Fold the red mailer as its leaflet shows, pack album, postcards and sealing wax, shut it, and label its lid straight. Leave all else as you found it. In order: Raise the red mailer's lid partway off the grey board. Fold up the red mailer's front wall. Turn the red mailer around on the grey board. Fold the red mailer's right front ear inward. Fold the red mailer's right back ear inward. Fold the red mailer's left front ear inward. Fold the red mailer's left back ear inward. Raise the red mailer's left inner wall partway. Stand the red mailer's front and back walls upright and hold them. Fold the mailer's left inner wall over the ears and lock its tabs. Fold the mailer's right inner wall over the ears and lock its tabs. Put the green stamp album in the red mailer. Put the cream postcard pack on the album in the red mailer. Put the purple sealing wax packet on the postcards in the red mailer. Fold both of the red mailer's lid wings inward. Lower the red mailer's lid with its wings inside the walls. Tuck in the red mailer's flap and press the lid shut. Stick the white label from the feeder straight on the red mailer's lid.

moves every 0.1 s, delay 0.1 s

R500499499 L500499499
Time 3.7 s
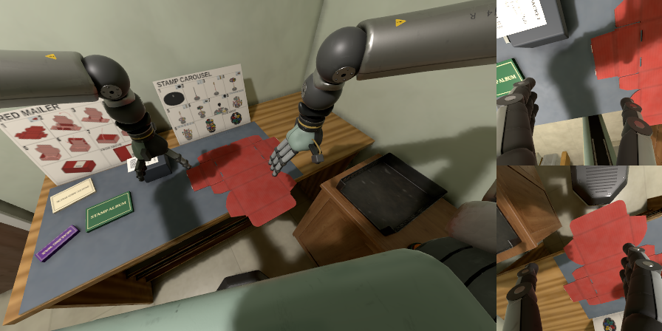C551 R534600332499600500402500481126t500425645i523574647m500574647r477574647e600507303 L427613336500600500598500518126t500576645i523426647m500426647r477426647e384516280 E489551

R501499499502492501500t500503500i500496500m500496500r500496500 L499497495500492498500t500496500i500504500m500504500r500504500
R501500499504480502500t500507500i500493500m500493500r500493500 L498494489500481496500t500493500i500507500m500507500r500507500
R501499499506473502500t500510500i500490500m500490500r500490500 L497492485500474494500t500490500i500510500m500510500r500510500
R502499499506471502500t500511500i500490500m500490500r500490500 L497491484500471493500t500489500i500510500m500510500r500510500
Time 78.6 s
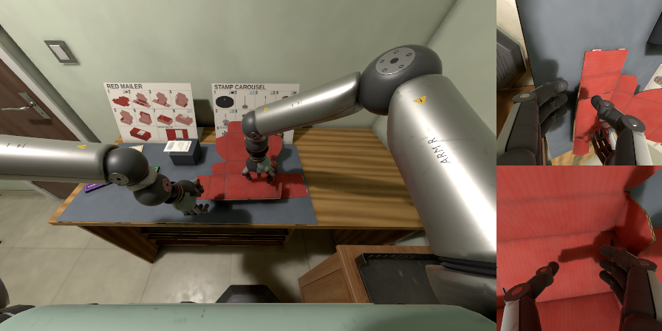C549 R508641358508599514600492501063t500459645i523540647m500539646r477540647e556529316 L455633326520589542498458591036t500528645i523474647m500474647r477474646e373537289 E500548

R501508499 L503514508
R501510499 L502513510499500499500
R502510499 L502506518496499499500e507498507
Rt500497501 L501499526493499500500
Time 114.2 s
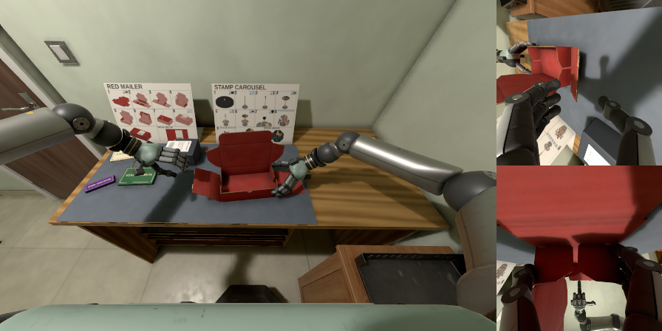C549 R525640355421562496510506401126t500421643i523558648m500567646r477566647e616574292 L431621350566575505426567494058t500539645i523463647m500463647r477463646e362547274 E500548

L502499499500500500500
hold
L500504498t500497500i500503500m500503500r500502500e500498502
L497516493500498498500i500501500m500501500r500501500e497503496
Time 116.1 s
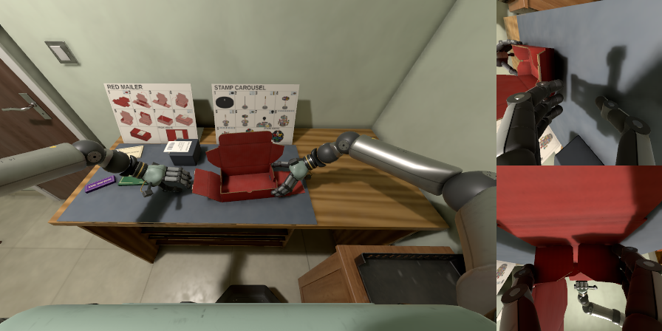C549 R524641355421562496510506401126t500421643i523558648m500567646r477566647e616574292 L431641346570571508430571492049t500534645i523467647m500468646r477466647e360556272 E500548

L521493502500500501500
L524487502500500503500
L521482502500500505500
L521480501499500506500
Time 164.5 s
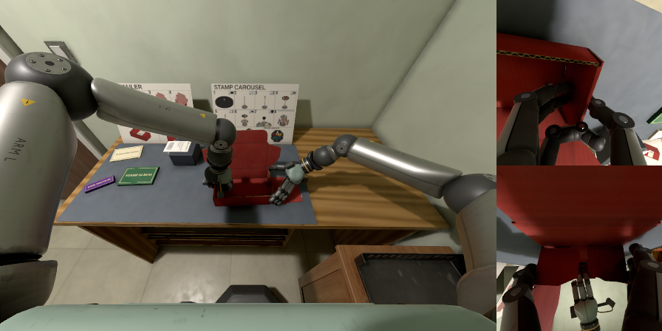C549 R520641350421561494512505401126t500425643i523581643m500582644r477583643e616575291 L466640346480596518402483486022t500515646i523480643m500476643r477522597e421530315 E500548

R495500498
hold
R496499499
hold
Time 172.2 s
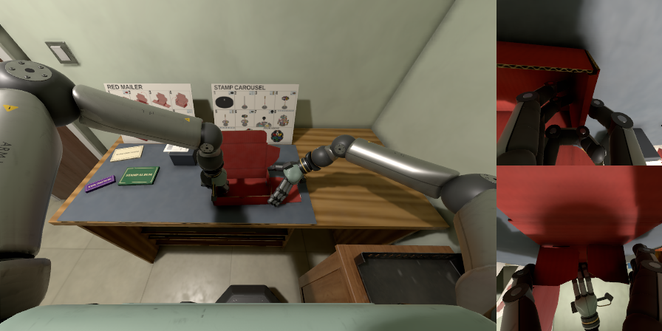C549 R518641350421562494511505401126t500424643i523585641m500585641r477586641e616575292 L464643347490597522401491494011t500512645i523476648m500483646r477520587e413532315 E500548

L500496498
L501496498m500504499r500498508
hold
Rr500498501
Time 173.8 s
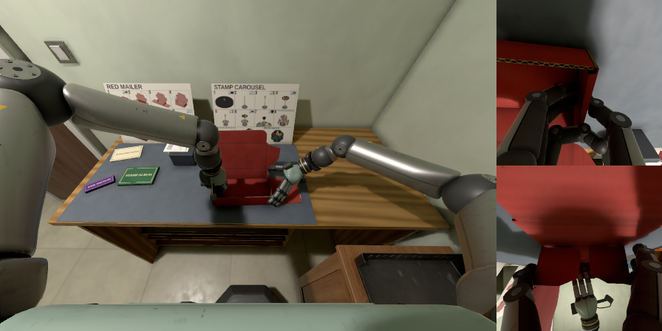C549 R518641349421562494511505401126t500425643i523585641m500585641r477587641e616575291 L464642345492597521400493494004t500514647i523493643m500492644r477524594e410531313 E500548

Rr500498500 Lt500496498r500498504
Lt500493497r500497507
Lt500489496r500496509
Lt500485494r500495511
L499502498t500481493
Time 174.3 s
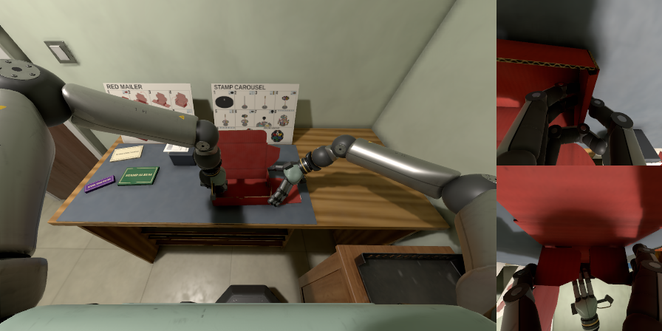C549 R518641349421562494511505401126t500425643i523585641m500585641r477586640e616575291 L464642345492597521400494494004t500514646i523493642m500492643r477523594e410531313 E500548

L500505498499500502500t500478491r500494511
L500507499
L500508499499501502500
L500510499t500496497r500498504
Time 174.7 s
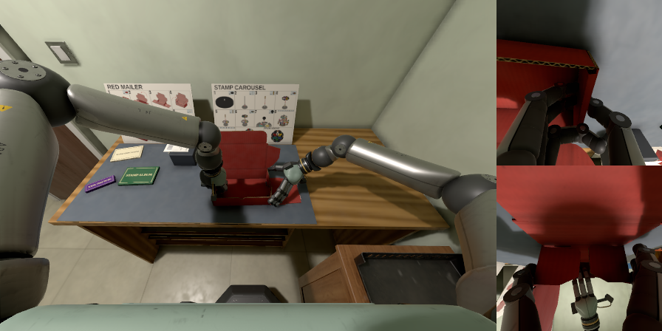C549 R518641350421562494511505401126t500425643i523585641m500585641r477586640e616575292 L464642346490597522401492493003t500512646i523492643m500491644r477523595e411532314 E500548

L500512499498500501500t500494496r500498506e509505504
Lt500491494r500498508
L498510499498501501500t500486493r500495511
Lt500480492
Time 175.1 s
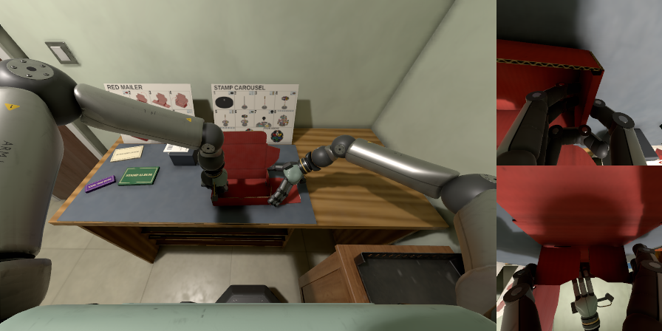C549 R518641350421561494511505401126t500425643i523585641m500585641r477586640e615575292 L464643346489597522401490493004t500515646i523495641m500493642r477524591e413531315 E500548

Lt500478491
hold
L498511499
L498513499
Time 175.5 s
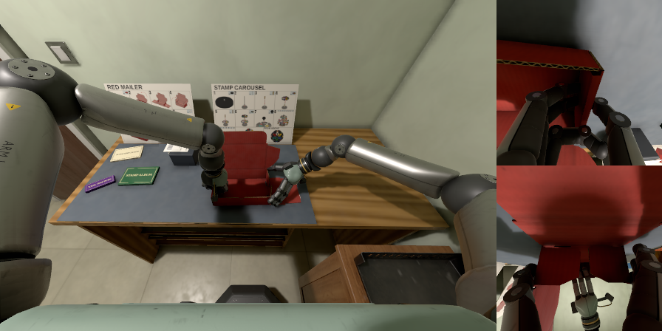C549 R518641350421562494511505401126t500425643i523585641m500585641r477586640e616576292 L465643346489597522401490493003t500515647i523495641m500493642r477524591e414531315 E500548

L498514499
L498515499
L498515499r500497508
Lr500495511
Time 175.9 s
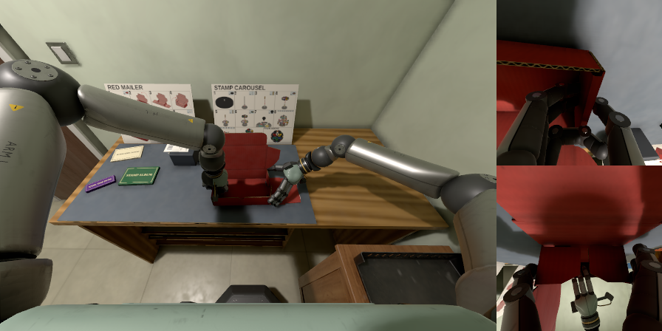C549 R518641350421562494511505401126t500425643i523585641m500585641r477586640e615576293 L465644347488597522401490493003t500515646i523495641m500493642r477524590e414532316 E500548

hold
hold
Lt500485494i500502500m500497501
Lt500512500i500491501m500493500
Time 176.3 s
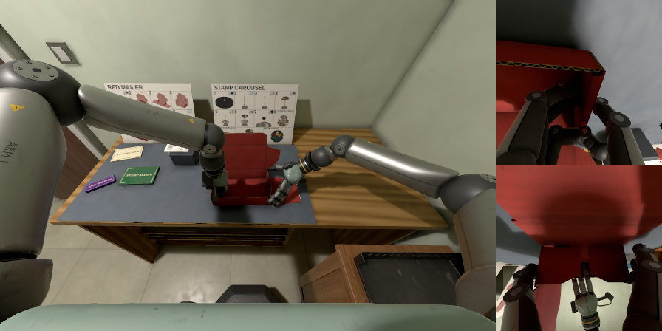C549 R518641350421562494511505401126t500425643i523585641m500585641r477586640e615576293 L465644347488597522401489493003t500515646i523495641m500493642r477523589e414532316 E500548

Li500492500m500493499
L498514498t500511500i500493499m500493499r500495512
Li500490501m500491501r500495512
Li500490502m500492502r500496512
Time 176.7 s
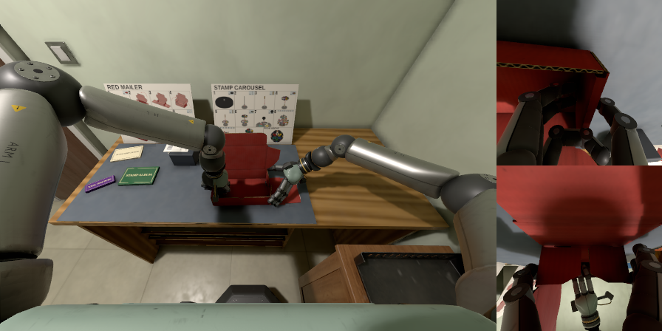C549 R518641350421561494511505401126t500425643i523585641m500585641r477586640e615575292 L465644346488597523401490494021t500525646i523487641m500486641r477524586e414532315 E500548

Li500493502m500494501
Lr500496511
L496511498m500499500
hold
Lr500496511
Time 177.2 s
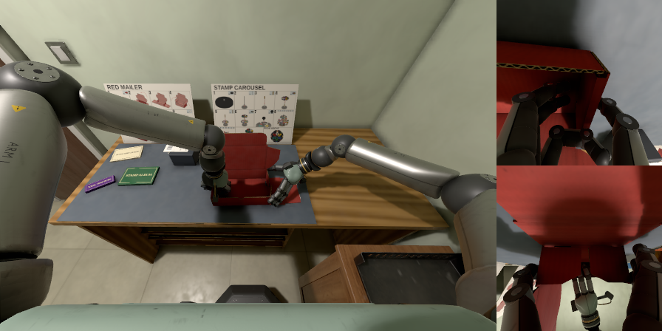C549 R518641350421562494511505401126t500425643i523585641m500585641r477586640e615575292 L465645346489597522401490494029t500526646i523479643m500479643r477523584e414532315 E500548

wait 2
L496512498
L496513498r500497511
L496514498
L496515497r500497511
L495514497
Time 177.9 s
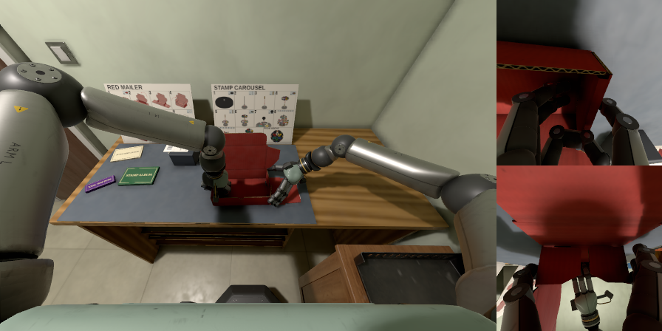C549 R518641350421562494511505401126t500425643i523585641m500585641r477586640e615575292 L465645347489597523401490494030t500526646i523479643m500479643r477522580e414533316 E500548

Lr500497511
hold
Lr500497511
hold
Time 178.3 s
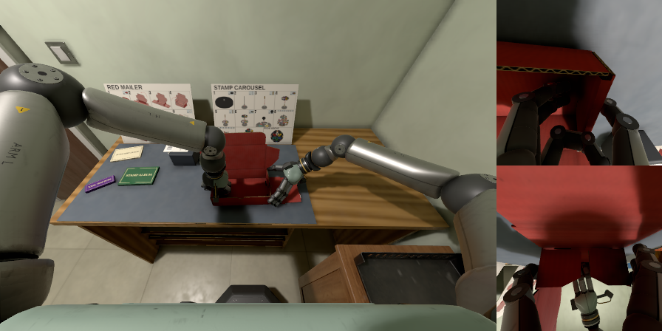C549 R518641350421562494511505401126t500425643i523585641m500585641r477585640e615575292 L465646347488597523401490494030t500526646i523479643m500479643r477521577e415533316 E500548

Lr500498511
L496510497r500498511
L496506497498499500500i500499501
L496502497
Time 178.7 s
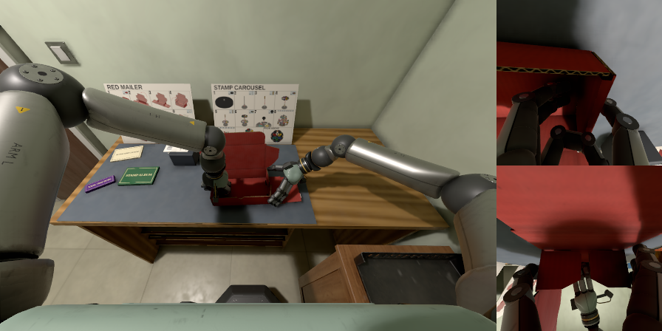C549 R518641350421562494511505401126t500425643i523585641m500585641r477585640e615575292 L465646347488597522401489494030t500526646i523479643m500479643r477520576e415533315 E500548

L497499497498500500500
L498496497499500501500r500498510
L500494498499499502500i500501499r500498510
L501492499499499502500r500497510
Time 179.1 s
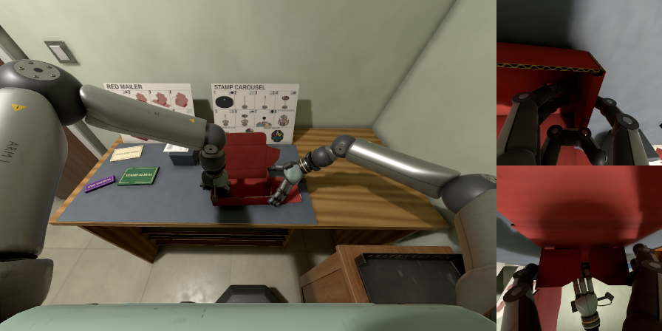C549 R518641350421562494511505401126t500425643i523585641m500585641r477585640e616575291 L464644345486597521401488493030t500526646i523478644m500479643r477519585e415532315 E500548

L501491500500499503500r500497510
L501492499500499503500i500500502m500500502r500501506
L501495498i500500503m500500503r500503503
L499498499500500501500r500504502
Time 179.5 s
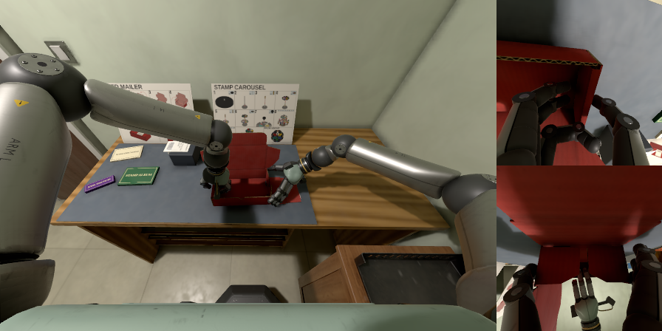C549 R518640349421562494511505401126t500425643i523585641m500585641r477585640e616575291 L465640345482596520402484492031t500527648i523478644m500478644r477517596e418530315 E500548

Lr500504502
Li500500501r500502501
L499498497498500500500t500500499i500500501m500500501
L498492493491500499500
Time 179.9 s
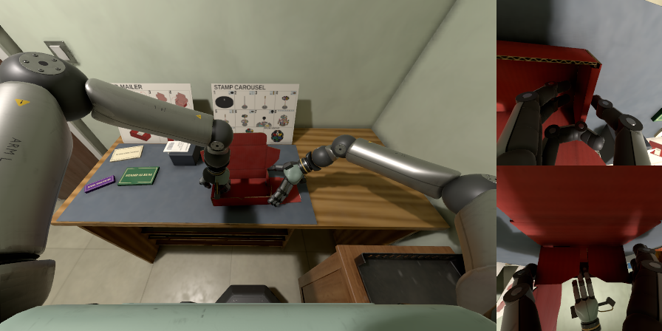C549 R518641349421562494511505401126t500425643i523585641m500585641r477585640e616575291 L465640345482596519402483492030t500526646i523478646m500479646r477521598e419530315 E500548

L496483490485499499500
L495473490487499499500e497485494
L496471493491500499500
L497482495
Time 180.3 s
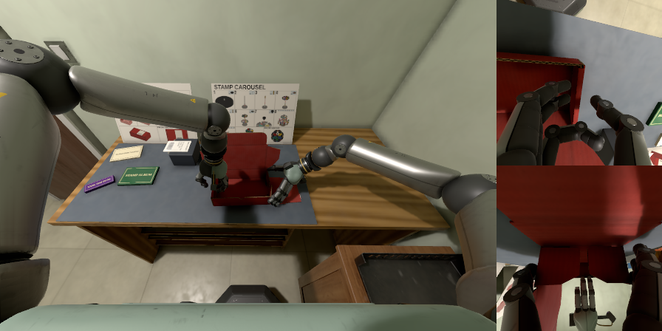C549 R518640349421562494511505401126t500425643i523585641m500585641r477585640e616575291 L463631341483598502402483495030t500527645i523478647m500478647r477521598e417526313 E500548

L498494498
hold
hold
hold
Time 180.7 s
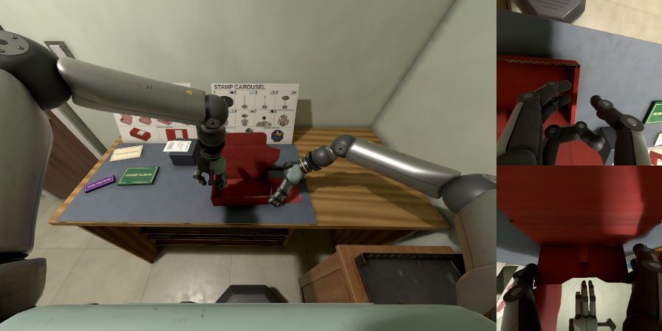C549 R518640349421562494511505401126t500425643i523585641m500585641r477585640e616575291 L463628341483599499402483495030t500527645i523478647m500478647r477521598e416523312 E500548

Lt500501500i500504500m500504500
Lt500523500i500515495m500515495
Lt500526501i500515495m500515495
Lt500526499i500515494m500515494
Lt500519499i500514493m500514493
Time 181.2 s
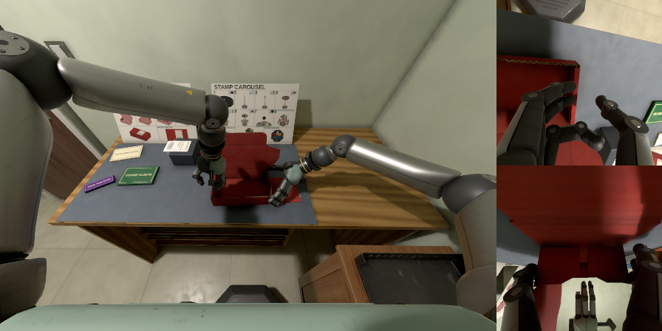C549 R518640349421562494511505401126t500425643i523585641m500585641r477585640e616575291 L463629341483599499402483495033t500540646i523489643m500489644r477521598e416523312 E500548

Li500514492m500514492
Lt500507499i500513492m500513492
Li500513491m500513491
Li500512490m500512490
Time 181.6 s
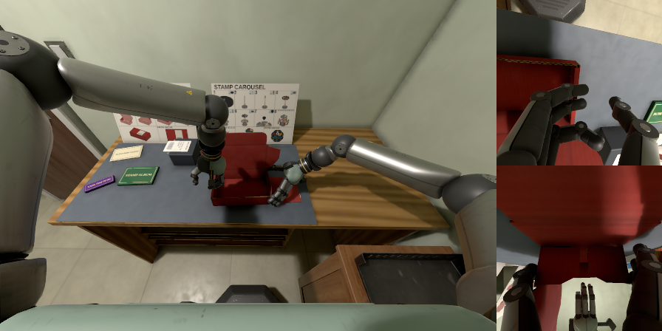C549 R518640349421562494511505401126t500425643i523585641m500585641r477585640e616575291 L463629341483599499402483495035t500558645i523505635m500505635r477521598e416523312 E500548

Li500511490m500511490
Li500508491m500508491
Li500506492m500506492
L499501499t500501500i500503494m500504494
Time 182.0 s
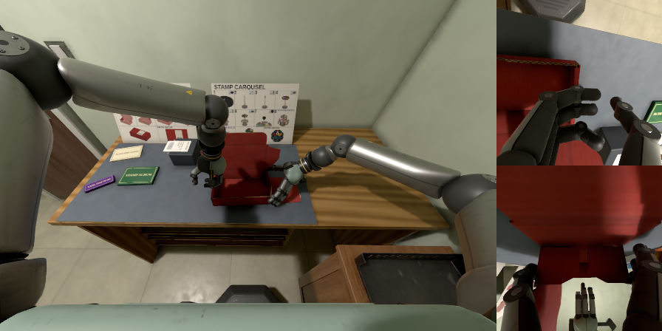C549 R518640349421562494511505401126t500425643i523585641m500585641r477585640e616575291 L463629341483599499402483495022t500558645i523518624m500518624r477521598e416523312 E500548

L499506499500500503500i500502494m500502494
L498512498500500505500t500499500i500501495m500501495
L498516498500500506500t500496500i500501495m500501495
L498516498500499505500t500497500i500501495m500501495
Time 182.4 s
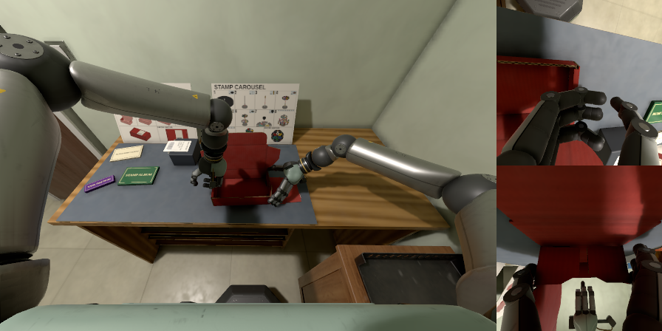C549 R518640349421562494511505401126t500425643i523585641m500585641r477585640e616575291 L463631341479598499402479495019t500559645i523522616m500522616r477521598e420525314 E500548

L498514499500500503500t500497499i500501495m500500495
L498512499500500501500t500498499i500501495m500500495
L499510498t500498499i500500495m500500495
L500509499t500498499i500500495m500500495
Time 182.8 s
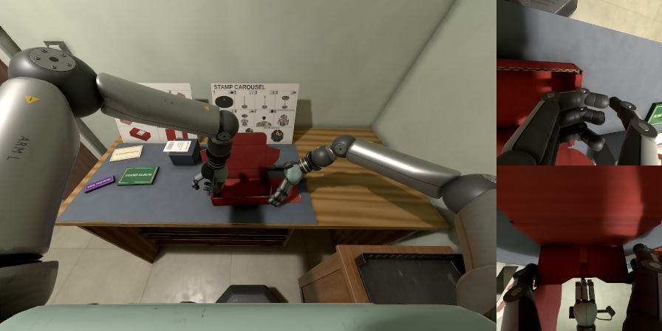C549 R518640349421562494511505401126t500425643i523585641m500585641r477585640e616575291 L462638341474597499404474495015t500555644i523523610m500523610r477521598e424529316 E500548

L500509499i500499495m500500495
L500510499t500498500i500498496m500499496
L499512499t500499500i500497498m500497498
L499513499i500495500m500495499
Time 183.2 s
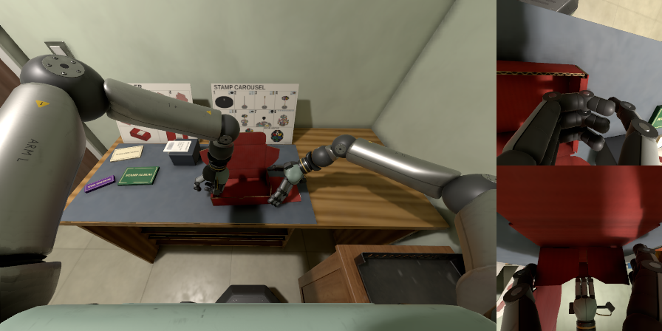C549 R518640350421562494511505401126t500425643i523585641m500585641r477585640e616575292 L462641341474597499404474495011t500553643i523524599m500524599r477521597e424531317 E500548

Li500493502m500493502r500500503
L498511499i500493502m500493502r500500506
Li500494506m500494506r500499508
L497510499
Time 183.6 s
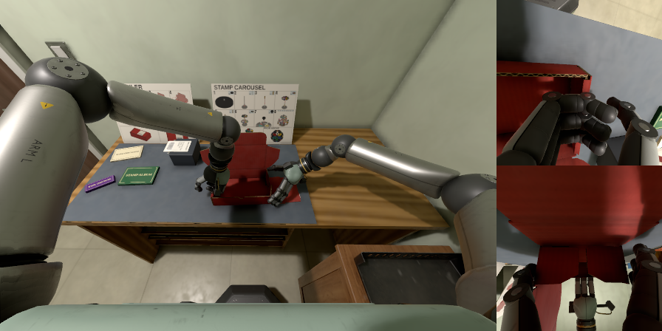C549 R518640350421562494511505401126t500425643i523585641m500585641r477585640e615575292 L463642342474597500404474495013t500553643i523521592m500521592r477523593e425532318 E500548

hold
L497513499
L498515499
hold
L497515499
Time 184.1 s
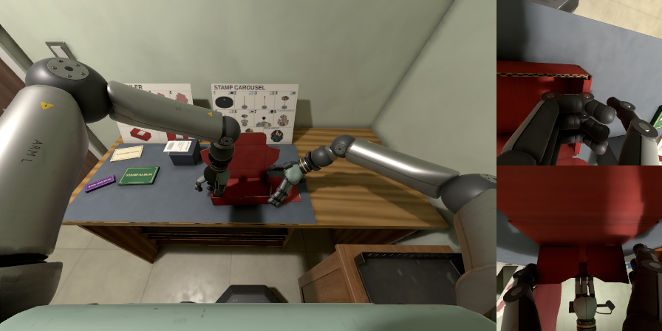C549 R518640350421562494511505401126t500425643i523585641m500585641r477585640e615575293 L463642342474597500403474495014t500553643i523521591m500520592r477524594e425532318 E500548

Li500501506m500501505r500496506
Li500501505m500501504r500495508
L497513499i500500506m500501505r500494510
L494506499i500498509m500499507r500495512
L493498499i500496511m500498509e499495499
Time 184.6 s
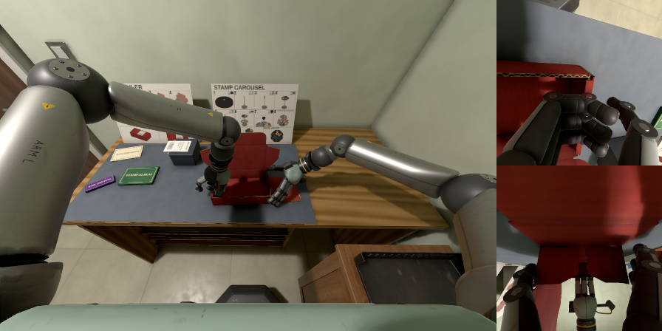C549 R518640350421561494511505401126t500425643i523585641m500585641r477585640e615575293 L463642342474597500403474494013t500553643i523523591m500522591r477524592e425532318 E500548

L495487499i500495511m500497509r500495511
L498478499499500499500i500500502m500500502r500499500e498481494
L500473502500500493500r500501495e486480491
L501473506501500488500
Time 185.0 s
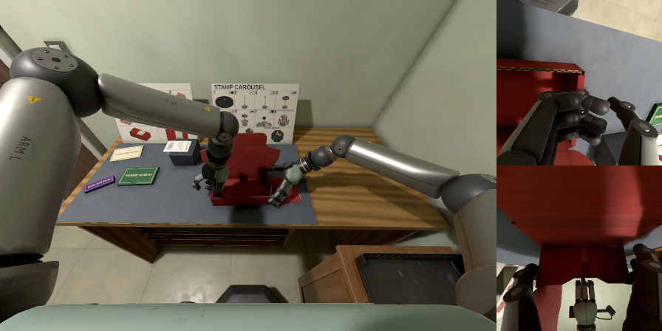C549 R518641349421562494511505401126t500425643i523585641m500585641r477585640e616575291 L462637341475597499403475495015t500553643i523519601m500520600r477520603e424527315 E500548

L501477509501500484500r500501498
L500481510501500482500i500501499
L499489506500500489500
L499495502500500496500
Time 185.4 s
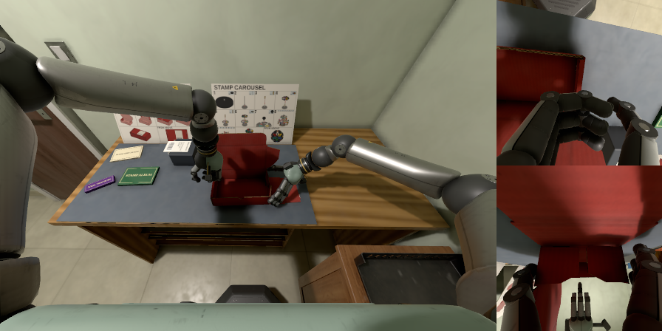C549 R518641350421562494511505401126t500425643i523585641m500585641r477585640e616575291 L464627345497600500400497494013t500553643i523521598m500521598r477521597e408523310 E500548

hold
hold
L500500499
hold
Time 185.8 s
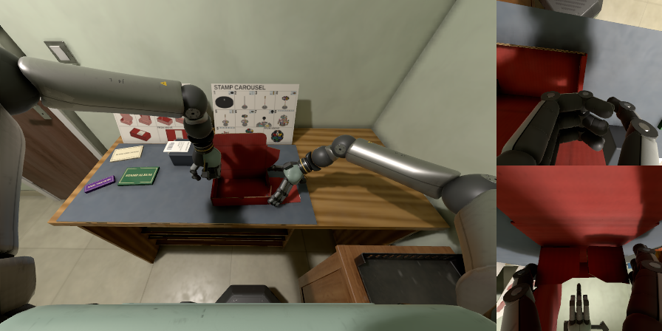C549 R518641349421562494511505401126t500425643i523585641m500585641r477585640e616575291 L464626346500600500400500495013t500553643i523522598m500521598r477521598e406523308 E500548

hold
L499501499
hold
hold
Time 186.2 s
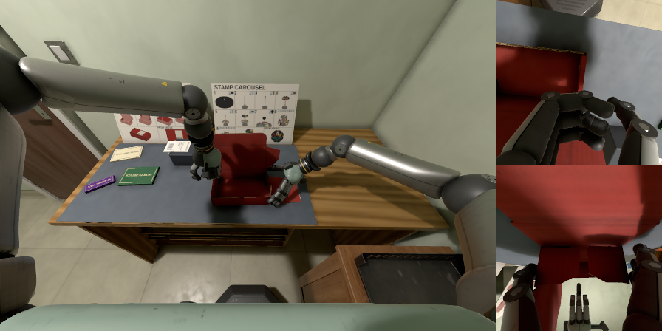C549 R518641349421562494511505401126t500425643i523585641m500585641r477585640e616575291 L464626346500600500400500494013t500553643i523522598m500521598r477521598e406523309 E500548

hold
L499508494500500507500
L498516489499500513500
L498520488499500516500
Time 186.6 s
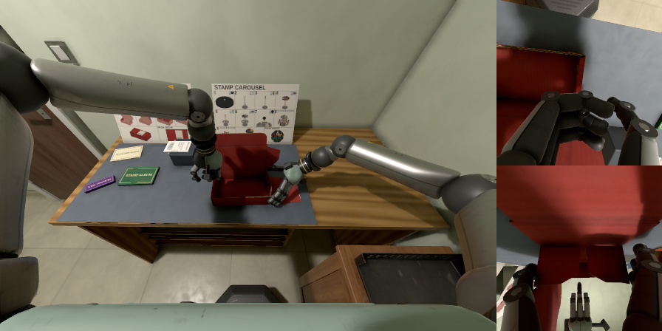C549 R518641349422562494511505401126t500425643i523585641m500585641r477585640e616575291 L463629344493600500400493495013t500553643i523522598m500521598r477521598e409523310 E500548

L498519490499500515500
L498516492500500511500
L498513495500500505500e518506505
L498512497
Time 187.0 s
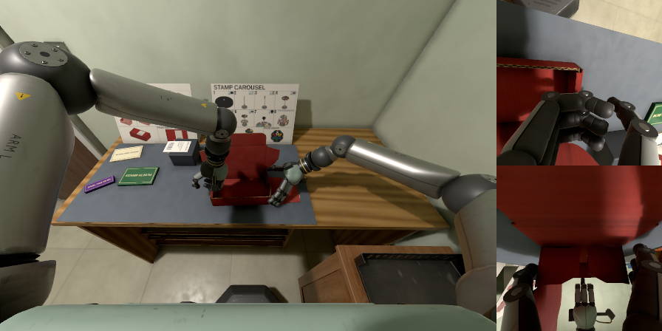C549 R518641349421562494511505401126t500425643i523585641m500585641r477585640e615575291 L462636341476597499403476495013t500553643i523522598m500521598r477521598e422527315 E500548

L498510498
L499506499
hold
hold
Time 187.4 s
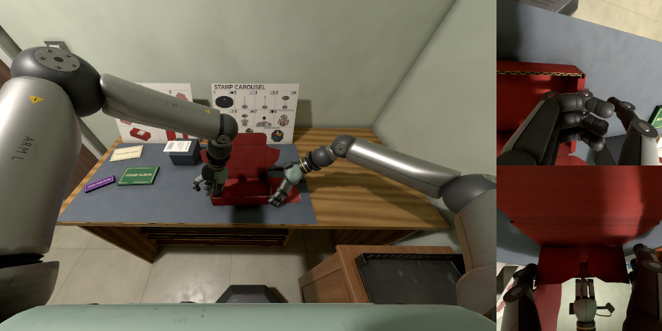C549 R518640349421562494511505401126t500425643i523585641m500585641r477585640e616575291 L462640341475597499403475495013t500553643i523522598m500521598r477521598e425528316 E500548

hold
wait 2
L499498499
hold
hold
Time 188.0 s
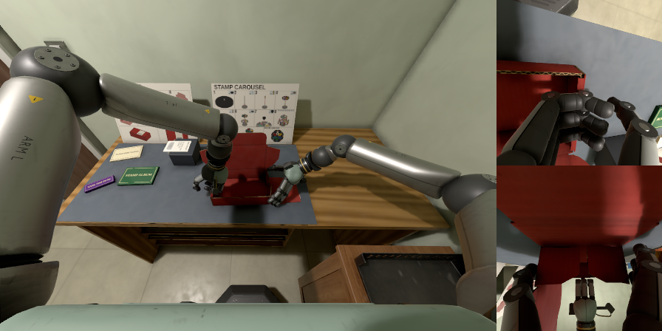C549 R518640349421562494511505401126t500425643i523585641m500585641r477585640e616575291 L462640341475597499403475495013t500553643i523522598m500521598r477521598e425528316 E500548

hold
L500503499
L501506499
L501507499
L500508499
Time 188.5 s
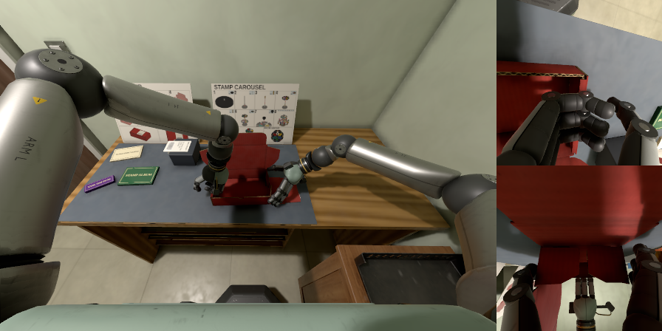C549 R518640349421562494511505401126t500425643i523585641m500585641r477585640e616575291 L462641341475597499403475495013t500553643i523523597m500522596r477522596e425529316 E500548

L500511499i500498502r500499503
L500513499i500496505m500498505r500498506
L499514499i500495508m500496509r500496509
L499515499i500495511m500495511r500495511
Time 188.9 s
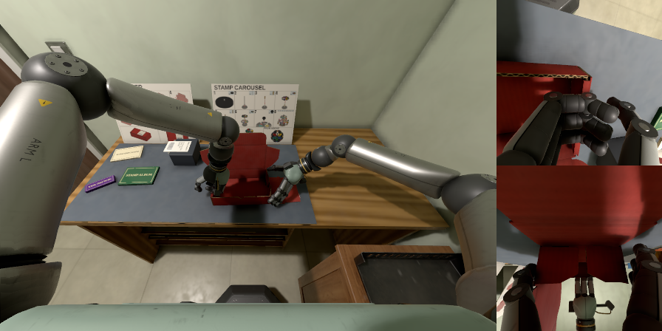C549 R518640350421562494511505401126t500425643i523585641m500585641r477585640e616575292 L463642342475597499403475494011t500553643i523524592m500524593r477524593e425530317 E500548

L499516499499500501500
L498518499
hold
hold
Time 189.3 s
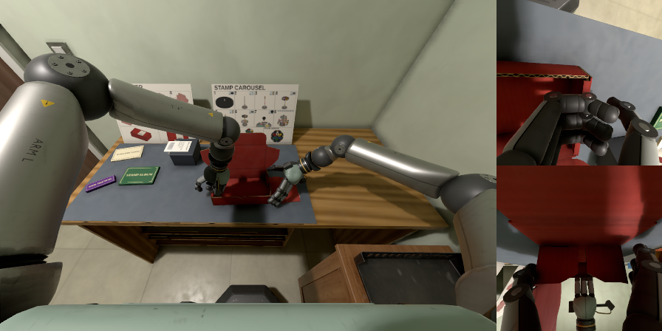C549 R518641351421562494511505401126t500425643i523585641m500585641r477585640e615576293 L463642342474597500403475494011t500553643i523524593m500524593r477524593e426530318 E500548

L497511499
L496505499
L496499499
L497495499
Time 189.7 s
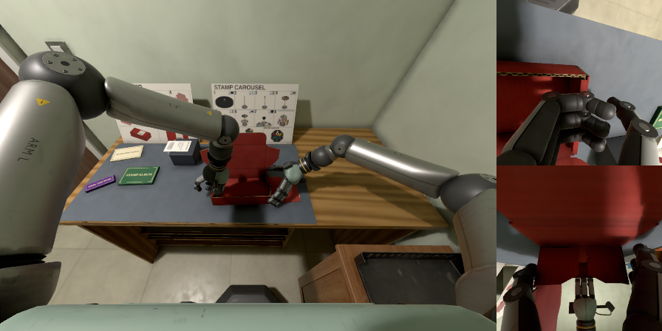C549 R518641350421562494511505401126t500425643i523585641m500585641r477585640e615575292 L462641342474597499403474495013t500553643i523522597m500522597r477522598e425530317 E500548

L498496499i500500499m500500499r500500498
Li500502494m500502494r500501493
Li500503492m500503490r500503491
Li500502497m500501496r500501497
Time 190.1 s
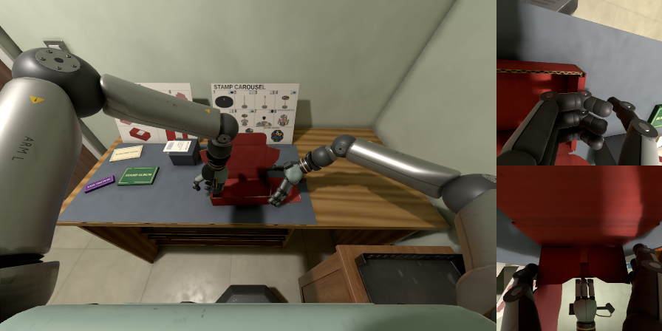C549 R518640349421562494511505401126t500425643i523585641m500585641r477585640e616575291 L462640341474597499404474495013t500553643i523521597m500521598r477521597e425528316 E500548

L499497498i500500501m500500501r500500501
L500487499
L500477501500500498500
L500475504501500492500r500500502e480485491
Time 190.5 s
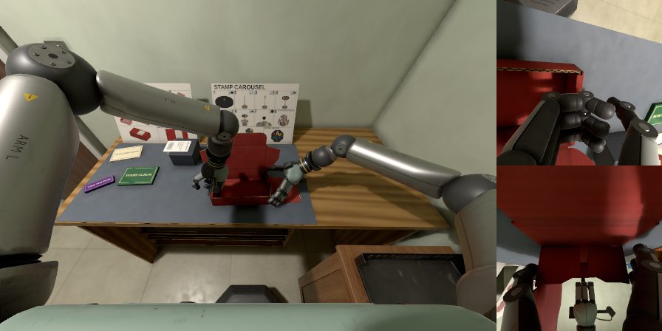C549 R518640349421562494511505401126t500425643i523585641m500585641r477585640e616575291 L462636341474597499403474495013t500553643i523522597m500522596r477522596e424527315 E500548

L501478507501500486500m500500501r500500501e468488488
L501479510501500483500
L501481510501500484500
L501488506500500490500
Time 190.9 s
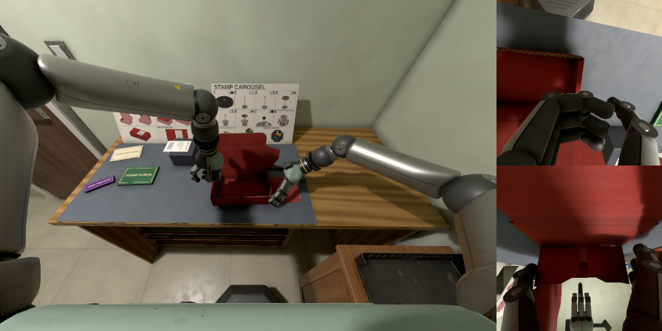C549 R518640349421562494511505401126t500425643i523585641m500585641r477585640e616575291 L463626345494600500400494494013t500553643i523522597m500522597r477522597e412522310 E500548

hold
hold
hold
hold
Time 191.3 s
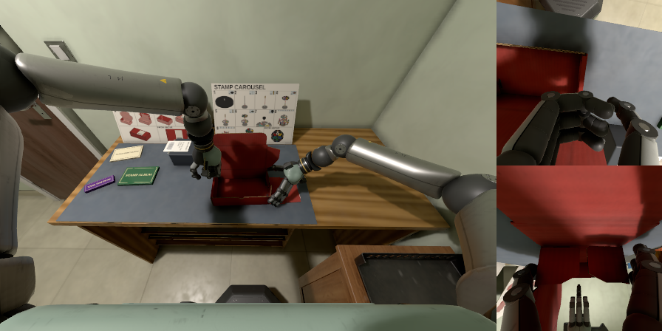C549 R518640349421562494511505401126t500425643i523585641m500585641r477585640e616575291 L464624346500600500400500495013t500553643i523522597m500522597r477522597e406522308 E500548

hold
L504499494503514498500t500512502i500470543m500469543r500470543
L510500489506527496500t500509502i500455550m500455550r500455550
L511500487507532495500t500503501m500457540r500457540
